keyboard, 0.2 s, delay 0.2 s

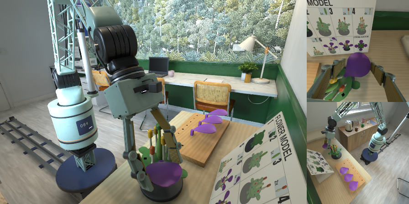R 8 311 315, 31 90 -30, -70 0 -71, 105. Camera 493, -2 37 93, 100 4 0

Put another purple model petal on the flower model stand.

> d7 r33 w24 q3
